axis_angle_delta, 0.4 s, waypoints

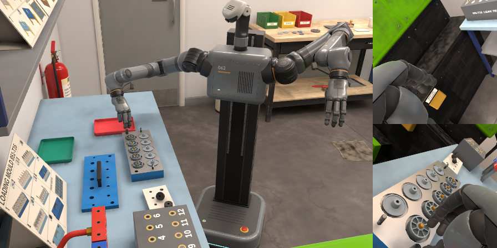R 321 -488 100, 6 3 -100, 75 66 7, 26, tips 17 26 124, 26 69 125, 6 68 125, -13 41 61. L 423 404 331, -1 0 -100, -100 -7 1, 96, tips 17 13 122, 29 -106 123, 6 -107 125, -18 -107 121. Base. Camera 1756 255 928, -85 -26 -46, -29 96 1

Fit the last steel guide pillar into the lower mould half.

right position: 15.5 3.3 1.0; rotation: -0.19 0.16 -0.97 5.0; gripper: 2.6; thumb: 0.0 0.0 0.0; index: 0.0 -0.1 0.0; middle: 0.0 0.0 -0.1; ring: 0.0 -0.1 0.5
left position: 0.1 0.0 0.0
base: 0.0 0.0 0.0
